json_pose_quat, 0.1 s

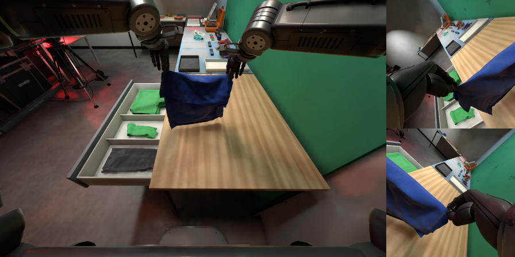R 597 -139 444, 10 0 -99, 99 0 10, 0, tips 14 45 99, 19 52 106, 5 39 102, -11 41 102, -23 42 92. L 597 96 477, 10 0 -100, -100 0 -10, 0, tips 12 -37 104, 19 -44 106, 4 -38 104, -11 -38 103, -23 -40 92. Base. Head 0 48. Camera 133 0 672, 67 0 -74, 0 -100 0
{"right": {"position": [0.597, -0.139, 0.444], "rotation": [0.036, 0.705, 0.708, 0.035], "gripper": 0.000, "thumb": [0.014, 0.045, 0.099], "index": [0.019, 0.052, 0.106], "middle": [0.005, 0.039, 0.102], "ring": [-0.011, 0.041, 0.102], "little": [-0.023, 0.042, 0.092]}, "left": {"position": [0.597, 0.096, 0.477], "rotation": [0.035, -0.706, 0.707, -0.034], "gripper": 0.000, "thumb": [0.012, -0.037, 0.104], "index": [0.019, -0.044, 0.106], "middle": [0.004, -0.038, 0.104], "ring": [-0.011, -0.038, 0.103], "little": [-0.023, -0.040, 0.092]}, "base": [0.000, 0.000, 0.000], "head": [-0.001, 0.837]}

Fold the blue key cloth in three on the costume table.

{"right": {"position": [0.624, -0.138, 0.433], "rotation": [0.053, 0.706, 0.705, 0.051], "thumb": [0.018, 0.067, 0.083], "index": [0.016, 0.026, 0.095], "middle": [0.004, 0.036, 0.100]}, "left": {"position": [0.625, 0.096, 0.475], "rotation": [0.053, -0.705, 0.706, -0.052], "thumb": [0.019, -0.073, 0.078], "index": [0.015, -0.019, 0.092], "middle": [0.004, -0.028, 0.098], "little": [-0.023, -0.041, 0.092]}}
